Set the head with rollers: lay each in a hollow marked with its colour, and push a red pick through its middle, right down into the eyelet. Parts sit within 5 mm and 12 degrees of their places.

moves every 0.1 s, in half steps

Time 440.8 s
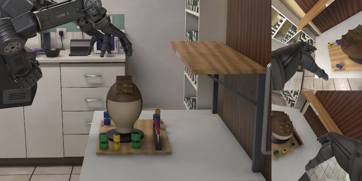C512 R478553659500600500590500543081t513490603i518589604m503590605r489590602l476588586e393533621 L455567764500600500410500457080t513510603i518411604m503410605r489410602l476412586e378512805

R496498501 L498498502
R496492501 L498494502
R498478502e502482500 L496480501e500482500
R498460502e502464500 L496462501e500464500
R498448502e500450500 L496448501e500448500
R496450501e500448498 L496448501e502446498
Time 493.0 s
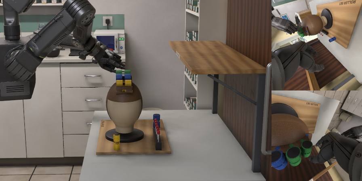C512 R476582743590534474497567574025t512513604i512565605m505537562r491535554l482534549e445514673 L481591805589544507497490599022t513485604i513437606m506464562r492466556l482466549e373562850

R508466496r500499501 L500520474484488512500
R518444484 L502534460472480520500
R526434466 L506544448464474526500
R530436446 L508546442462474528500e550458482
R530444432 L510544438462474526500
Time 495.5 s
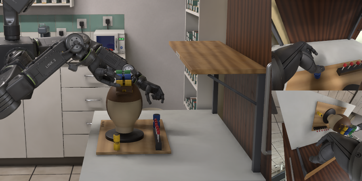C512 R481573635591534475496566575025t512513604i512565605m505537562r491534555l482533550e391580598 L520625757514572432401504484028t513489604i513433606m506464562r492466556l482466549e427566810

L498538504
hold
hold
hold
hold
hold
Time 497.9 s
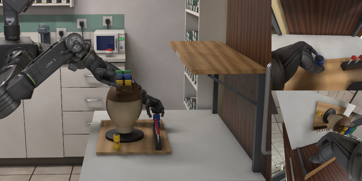C512 R481573635590534474496566575025t512513604i512565605m505537562r491534555l482533550e391580598 L520640757514570430402500480028t513489604i513433606m506464562r492466556l482466549e427579808

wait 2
Lt500496500i500503500l501501501
L496500502t500490500i500509500
Lt500497500i500505500
Lt500493499i500506499m500500499r500500499l500500499
Lt500499500i500503500m500500501r500500499l500500501
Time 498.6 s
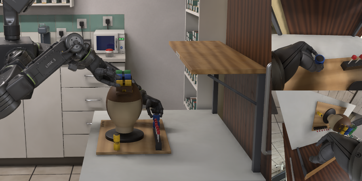C512 R481573635590534474496566575025t512513604i512565605m505537562r491534555l482533550e391580598 L520640758515570430402500480018t513483604i513439605m506464562r492466556l482467549e426580808

L498496500t500496500i500505500l500500501
L498490500t500498500m500499500
L496482500500500498500t500494499i500506498m500500498r500500498l500500498
L494460502502502492500i501506498m500500497
L492436504506506484500t501491498i501508498m500500497r500500497l501500498
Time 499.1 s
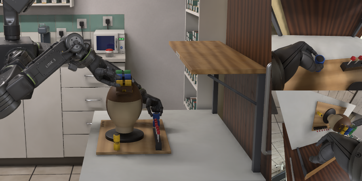C512 R481573635590534474496566575025t512513604i512565605m505537562r491534555l482533550e391580598 L520638758515570430402501480016t513482604i513442605m506464561r492466554l482467549e426578809

L486404506512512470500m500500497l501500498
L476382510516516456500m500500497r500500498
L464364514522520444500t500493499r500500498l500500498
L450358520524524436500e450424570
L438358524526526430500m500499498r500499498l500499498e434442580
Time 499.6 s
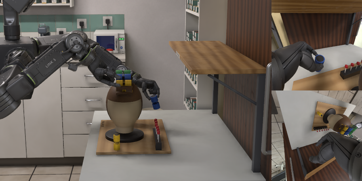C512 R481573635590534474496566575025t512513604i512565605m505537562r491534555l482533550e391580598 L516615760529571436406532492016t513481604i513442605m506464557r492466551l482467546e422560818

L428362528526528428500e422468588
L416368530528528428500e414482588
L406374530528528428500e406490586
L394384526528528426500
L384396518528528424500
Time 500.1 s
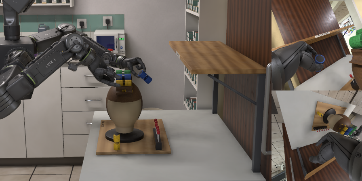C512 R481573635590534474496566575025t512513604i512565605m505537562r491534555l482533550e391580598 L501589766552563442433572518016t512481605i513442605m506463555r492466549l482466545e405554835

L380426498528528426500
L384460478528528426500
L402502450526528430500e476528518
L424536432522526436500e510536500
L450556428518520448500e534540486
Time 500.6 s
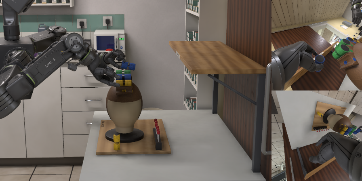C512 R481573635590534474497566575025t512513604i512565605m505537562r491534555l482533550e391580598 L480581761568544442479588542016t512481605i513442605m506463555r492466549l482466545e394558843

L472558434514516462500e544542478
L486546450508510476500e536530482
L494530468e526520486
L496516484502502494500e516510490
hold
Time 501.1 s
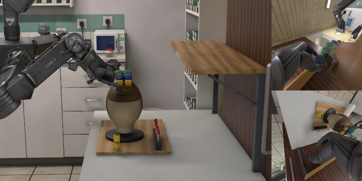C512 R481573635590534474496566575025t512513604i512565605m505537562r491534555l482533550e391580598 L477590751571535439499588548016t512481605i513442605m506463555r492466549l482466545e400564839

hold
hold
hold
L496502496
L496506492500498502500
L496512486
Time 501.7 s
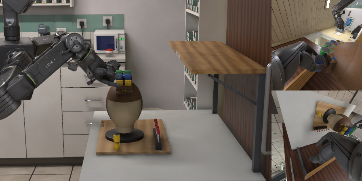C512 R481573635590534474496566575025t512513604i512565605m505537562r491534555l482533550e391580598 L477590751571535439499587548016t512481605i513442605m506463555r492466549l482466545e401565839

L498516482
L498514484500498500500
L498510488
L498506494
hold
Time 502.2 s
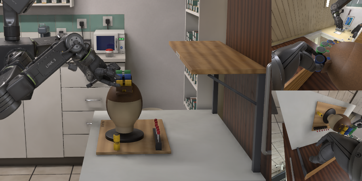C512 R481573635590534474496566575025t512513604i512565605m505537562r491534555l482533550e391580598 L477593748572535440497587549016t512481605i513442605m506463555r492466549l482466545e403567838

hold
hold
L496500500t501494499i501506499r500499500
Lt500498500i500502500
Lt500501500i500499500r500501500
Lt500501500i500499500r500501500
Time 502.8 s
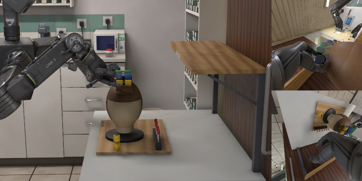C512 R481573635590534474496566575025t512513604i512565605m505537562r491534555l482533550e391580598 L477594748572535440497587549018t512482605i513441605m506463555r492465549l482466545e403567838

L498498500t500502500i500498500
L498496502t500502500i500498500
L498490510
L498484520i500498500
L496478528m500500501r500500501l500500501
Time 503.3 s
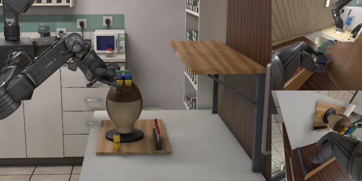C512 R481573635590534474496566575025t512513604i512565605m505537562r491534555l482533550e391580598 L477592749572535440497587549021t512485605i512439605m506463555r492466549l482466545e402567838

L496476532i500499500m500501504r500500502
L496480526t500499500m500500505r500501503
Lm500500505l500500501
Ll500500501
Lm500500502r500500502l500500501
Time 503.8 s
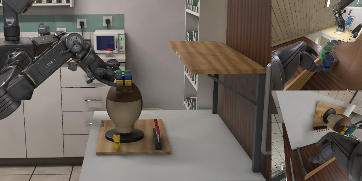C512 R481573635590534474496566575025t512513604i512565605m505537562r491534555l482533550e391580598 L477589753572535440497587549021t512484605i512438605m506463561r492467553l482466546e399564840

Ll500500501
Lr500499503l500501503
R500500504502502502500t500501500 L498496506
R508506512506506506500e510480498 L498492516l500501503
R522514526512512512500e524462496 L500486538
R538524542522522520500e548444498 L500480568
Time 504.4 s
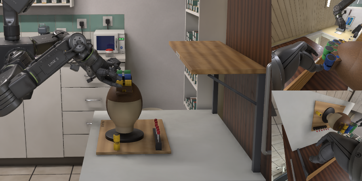C512 R483575637588539472497563577025t512514604i512565605m505537562r491534555l482533550e393578598 L477588756572535440497587549021t512484605i512438605m506463562r492466556l482467550e398563841

R556532562532530528500e576434502 L504480602
R572540578540538536500 L506484632
R584542590546542542500 L510496652e444496526
R588540598550546544500 L510510662e446510524
R588534602550548544500 L512522660e464518516
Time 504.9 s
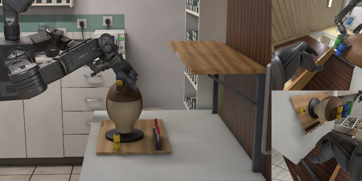C512 R498584653565568466507539592025t512514604i512565605m505537562r491534555l482533550e413565601 L479587783572535440498587548021t512484605i512438605m506463562r492466556l482467550e387560846

R588526606550548544500 L510526648e478524510
R584516608550548544500e624460574 L508524624e488524504
R578504612550546544500 L504518590
R562496612550546544500 L502510558
R538490610550546542500
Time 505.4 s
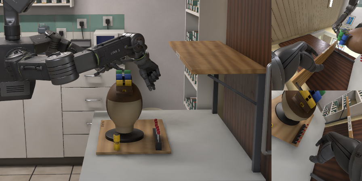C512 R513587675529593479530512595025t512514604i512565605m505537562r491534555l482533550e437558615 L481591804572535440497587548021t512484605i512438605m506463562r492466556l482467550e384564847

R506496600550548542500
R470508582550548542500
R440530554550548544500
R418554526552546544500
R410574502552546544500
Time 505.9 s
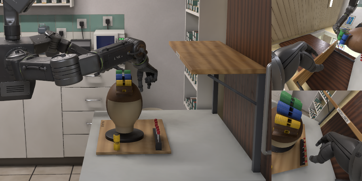C512 R504593689497600508559495581025t512514604i512565605m505537562r491534555l482533550e440560617 L481591805572535440497587548021t512484605i512438605m506463562r492466556l482467550e384565847

R408590486552546544500
R410600478550548546500
R414606472550548546500 L498500500
R420610470550546544500
R426610470548544542500
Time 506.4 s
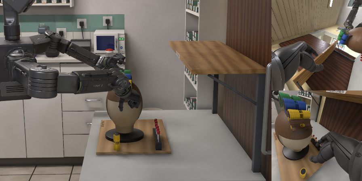C512 R487613686477585547583493555025t512514604i512565605m505537562r491534555l482533550e423568605 L481591805572535440497587549021t512484605i512438605m506463562r492466556l482467550e384565847

R436604472542538538500
R448592478534532532500
R464572484522522522500
R478550490512514512500
R490530494
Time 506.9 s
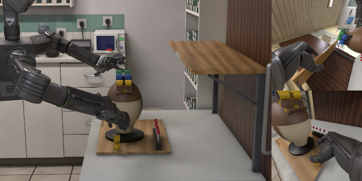C512 R478628683473570566593500538025t512514604i512565605m505537562r491534555l482533550e415570602 L481591805572535440497587549021t512484605i512438605m506463562r492466556l482467550e384565847

hold
hold
hold
hold
R498510500
R498522500
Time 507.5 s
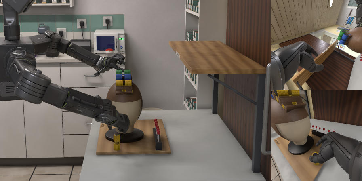C512 R478630683473570567593500537025t512514604i512565605m505537562r491534555l482533550e415570602 L481591805572535440497587549021t512484605i512438605m506463562r492466556l482467550e384565847

R498540500
R498550500
R498546500
R498536498
R498520498
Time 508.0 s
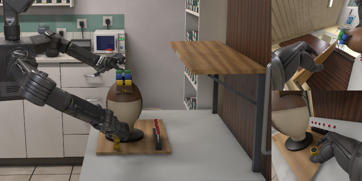C512 R478639683473569567593500537025t512514604i512565605m505537562r491534555l482533550e419572603 L481591805572535440497587549021t512484605i512438605m506463562r492466556l482467550e384565847

hold
hold
hold
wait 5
R500500500t500505500i500494500
R500502502t500511500i500488500
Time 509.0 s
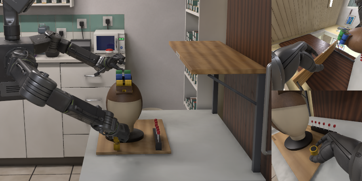C512 R478640683473570567593500537021t512516604i512562606m505537562r491534555l482533550e419572604 L481591805572535440497587549021t512484605i512438605m506463562r492466556l482467550e384565847

Rt500507500i500493500
Rt501506499i501494499m500500499r500500499l501500499
Rt500507499i501493498m500500497r500500497l501500498
R498498500
R498492500m500500497l500500498
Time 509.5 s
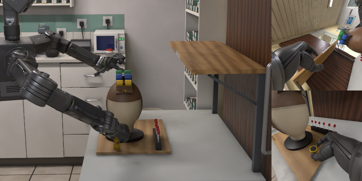C512 R478640683473570567593500537012t512522605i513556605m505537560r492534553l482533548e420572604 L481591805572535440497587549021t512484605i512438605m506463562r492466556l482467550e384565847

R502482500500500498500t501506499m500500497r500500498l500500498
R514464506500498490500r500500498
R532448514500498478500m500500497r500500498l501501498
R560430522498496460500
R584418530496494444500
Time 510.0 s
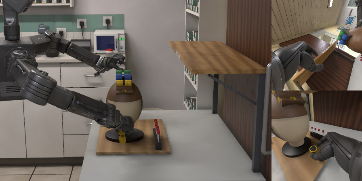C512 R485632685482573566591488539012t513522605i512556605m506537555r492533550l482534545e420571604 L481591805572535440497587549021t512484605i512438605m506463562r492466556l482467550e384565847

R604406532496492430500r500501499l500501499
R610396534494492422500
R604384528494492418500e530520520
R588372522494492414500e518530514
R552364516496492414500e498536504
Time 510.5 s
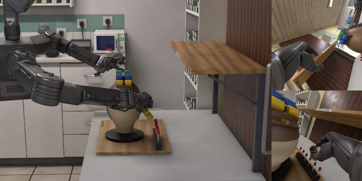C512 R506610691519576563570445546012t513522605i512556605m506537555r492534550l482535544e426574607 L481591805572535440497587549021t512484605i512438605m506463562r492466556l482467550e384565847

R516366510496494416500e482538496
R478392508498494426500e466536488
R452422508498494438500e454542484
R436448506498496448500e446552486
R424464506498496450500
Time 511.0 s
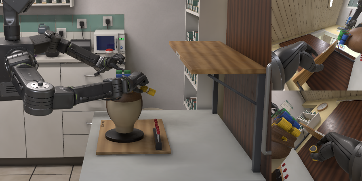C512 R502591693549561562536421550012t513522605i512556605m506537555r492534550l482535544e419581605 L481591805572535440497587548021t512484605i512438605m506463562r492466556l482467550e384565847

R396478508498494444500
R376490510496494438500e388638514
R378504512496494440500e386644532
R400514516496496452500e404626542
R436518518498498470500e440586538
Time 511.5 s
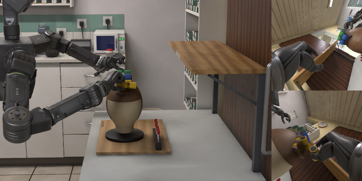C512 R482589696566541563503415553012t513522605i512556605m506537555r492534550l482535544e400603607 L481591805572535440497587549021t512484605i512438605m506463562r492466556l482467550e384565847

R464518520500498484500t499507498r500501499e470550526
Re490524514
hold
hold
hold
hold
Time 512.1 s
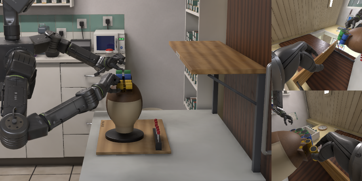C512 R479591698568538563498415553011t512523604i512556605m506537555r492535549l482535544e396610611 L481591805572535440497587549021t512484605i512438605m506463562r492466556l482467550e384565847

R498500500
R498504504502500502500t501506499
R496508508504502502500
R496512514506502504500
R496514518
R498514516504502502500
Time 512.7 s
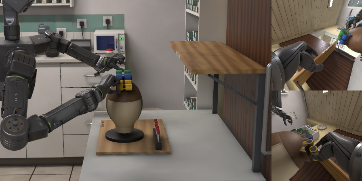C512 R479593700567537564500414550012t512522604i512556605m506537555r492535549l482535544e396612612 L481591805572535440497587549021t512484605i512438605m506463562r492466556l482467550e384565847

R498510512
R498506506
hold
hold
hold
R498500500t501505499i501496499
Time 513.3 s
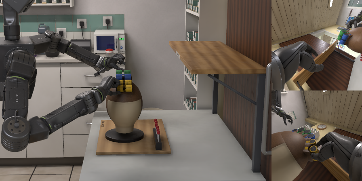C512 R479595702568537564501413550012t512522604i512556605m506537555r492535549l482535544e396613613 L481591805572535440497587548021t512484605i512438605m506463562r492466556l482467550e384565847

R498500502t500502500i500499500
Rt500499500i500501500
Rt500499500i500501500
Rt500498500i500502500
R498496496
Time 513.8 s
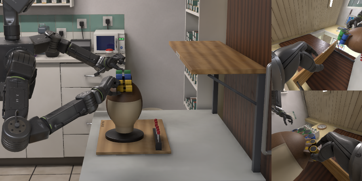C512 R479595702568537564501413550014t512521605i513558605m506537555r492535549l482535544e397613613 L481591805572535440497587548021t512484605i512438605m506463562r492466556l482467550e384565847

R498490488
R498484480t500499500m500500501r500500501l500500501
R498478470m500500504r500500502l500498502
R498476468m500500505r500500503l500499503
R498482474m500500502r500500503l500500501
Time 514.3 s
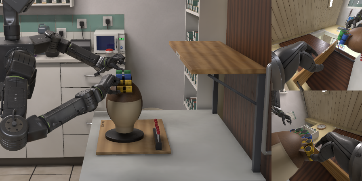C512 R479592698568537564501413550016t512520605i512559605m506536559r492535551l482533546e395612612 L481591805572535440497587548021t512484605i512438605m506463562r492466556l482467550e384565847

Rm500500502r500500503l500500501
Rt501500500m500500502l500500501
hold
Rm500500502r500500501l500500501
R498498500l500500501
R500494494498500500500t500503500i500497500r500499502l501499502
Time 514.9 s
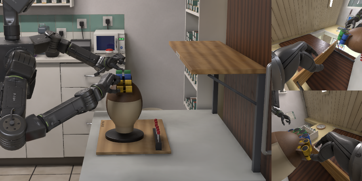C512 R479591696568537564501413550016t513519605i513559605m506536562r492535554l482533548e394611611 L481591805572535440497587548021t512484605i512438605m506463562r492466556l482467550e384565847

R502490486494498498500t500507499i501493499m500500499r500499500l501500500
R512486470486494494500t500502500i500498500m499500500r500499501l500500501
R528482454474488490500l500500501e526460478
R552486442460482484500m500500501e552446474
R580500438448476478500e582434478
